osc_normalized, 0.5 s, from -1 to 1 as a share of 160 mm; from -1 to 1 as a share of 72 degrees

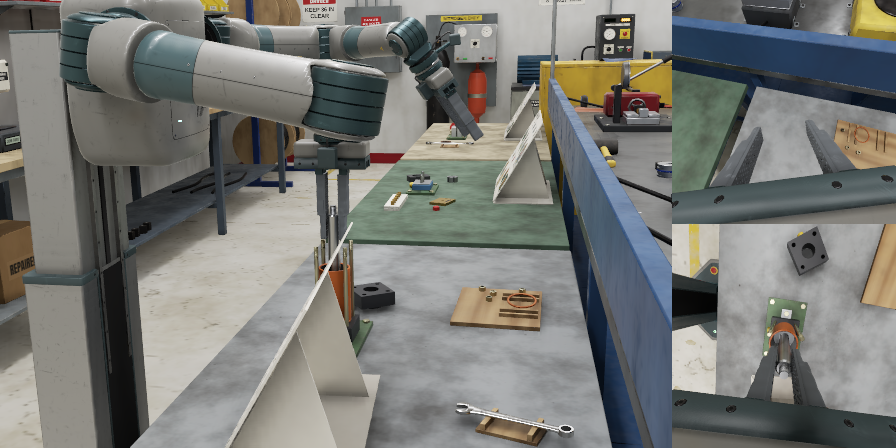R 397 -27 209, 0 -1 -100, 100 -4 0, 21. L 628 439 333, 54 19 -82, 34 -94 0, 68. Base. Camera 676 -1420 561, -19 95 -23, 98 19 -3

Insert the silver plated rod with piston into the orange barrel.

[0.003, 0.001, -0.093, 0.000, 0.000, 0.000, 1.00, 0.000, 0.000, 0.000, 0.000, 0.000, 0.000, -0.06, 0.000, 0.000, 0.000]
